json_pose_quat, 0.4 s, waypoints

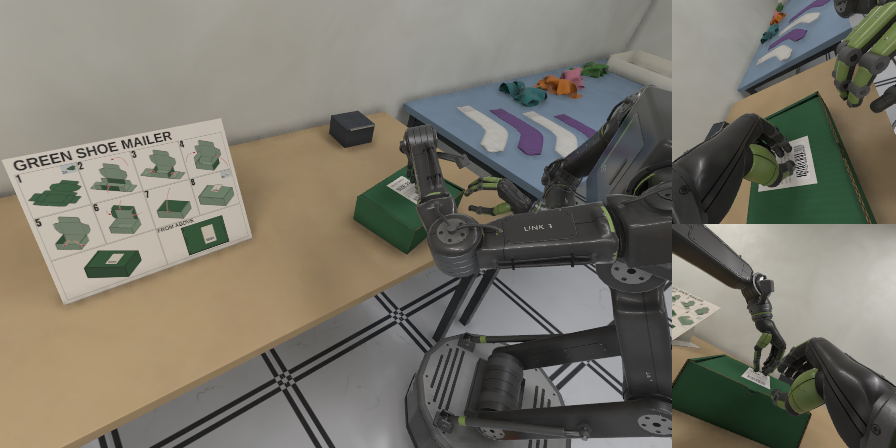R 320 -65 912, 84 0 -55, 54 -18 82, 26, tips 15 26 124, 21 68 125, 4 67 125, -12 67 121, -28 70 110. L 458 -69 893, 0 -5 -100, -1 100 -5, 12, tips 15 -34 124, 21 -60 125, 4 -60 125, -12 -61 121, -27 -63 110. Base. Camera 329 862 1516, 27 -70 -66, -89 -45 12
{"right": {"position": [0.320, -0.065, 0.912], "rotation": [0.304, 0.674, 0.565, 0.366], "gripper": 0.026, "thumb": [0.015, 0.026, 0.124], "index": [0.021, 0.068, 0.125], "middle": [0.004, 0.067, 0.125], "ring": [-0.012, 0.067, 0.121], "little": [-0.028, 0.070, 0.110]}, "left": {"position": [0.458, -0.069, 0.893], "rotation": [0.002, 0.003, -1.000, 0.025], "gripper": 0.012, "thumb": [0.015, -0.034, 0.124], "index": [0.021, -0.060, 0.125], "middle": [0.004, -0.060, 0.125], "ring": [-0.012, -0.061, 0.121], "little": [-0.027, -0.063, 0.110]}, "base": [0.000, 0.000, 0.000]}

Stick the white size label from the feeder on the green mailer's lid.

{"right": {"position": [0.319, -0.064, 0.912], "rotation": [0.305, 0.674, 0.565, 0.366], "gripper": 0.027, "little": [-0.027, 0.069, 0.110]}, "left": {"position": [0.429, -0.061, 0.883], "gripper": 0.011, "thumb": [0.014, -0.034, 0.124], "middle": [0.004, -0.060, 0.126]}}
